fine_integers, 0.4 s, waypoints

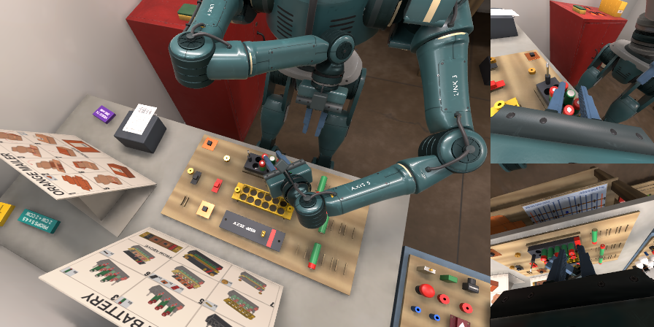R 281 67 140, 45 0 -89, 1 100 1, 23. L 374 -11 94, -65 -63 -42, -70 71 0, 26. Base. Camera 663 97 701, -37 -26 -89, -38 92 -11
28122,6664,14043,126,26751,46,2281,37352,-1149,9353,7689,-18931,4951,2638,0,0,0

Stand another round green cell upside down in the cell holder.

32636,12546,8342,126,26752,46,3306,39073,1107,11607,7458,-20885,5355,2280,-18,2,1
